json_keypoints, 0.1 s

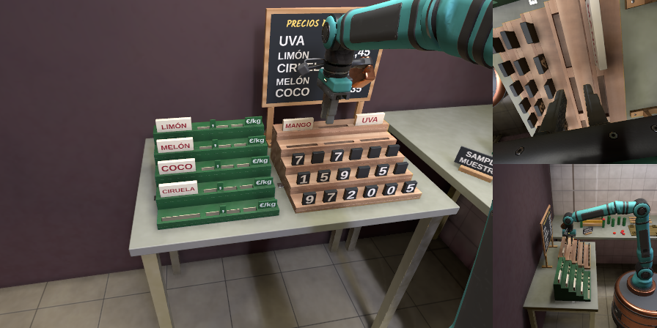R 670 256 136, 0 1 -100, 91 42 0, 26. Camera -169 280 526, 80 20 -57, 25 -97 2
{"arm": {"points": [670.5, 255.0, 256.2, 649.3, 246.3, 136.2, 690.8, 265.6, 136.2]}}

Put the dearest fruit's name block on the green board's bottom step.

{"arm": {"points": [714.9, 204.4, 259.6, 694.2, 195.0, 139.6, 735.8, 214.3, 139.7]}}
